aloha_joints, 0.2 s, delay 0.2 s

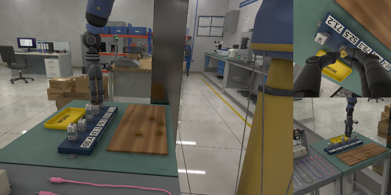R joints -9 104 -120 87 39 16 73, -188 -972 102, 0 -1 -100, 93 37 0, 10, tips 0 -16 176, 15 18 177, -15 16 177. Torso joints 903. Base. Camera 629 -837 373, -94 12 -31, 12 99 3
[-0.153, 1.822, -2.089, 1.520, 0.686, 0.271, 1.270, 0.07, 0.000, -0.016, 0.176, 0.015, 0.018, 0.177, -0.015, 0.016, 0.177, 0.903, 0.000, 0.000, 0.000]

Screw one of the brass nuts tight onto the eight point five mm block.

[-0.046, 1.836, -2.154, 1.524, 0.645, 0.292, 1.837, 0.00, 0.000, 0.005, 0.165, 0.015, 0.002, 0.171, -0.015, 0.000, 0.170, 0.903, 0.000, 0.000, 0.000]
